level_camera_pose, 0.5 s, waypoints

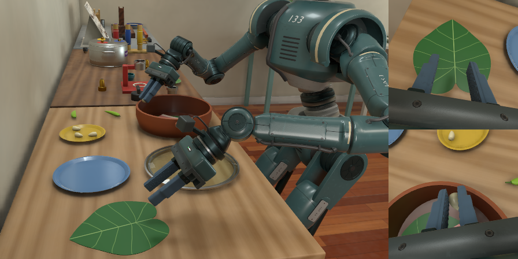R -140 365 1145, -52 72 -46, -67 0 75, 15. L -60 387 618, -75 62 -22, -28 0 96, 42. Base. Camera 466, 2 38 93, 100 -5 0
R465591536448572454433500575015 L485597405425562478472500596042 B500500500

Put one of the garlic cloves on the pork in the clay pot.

R477592542450575457435500576009
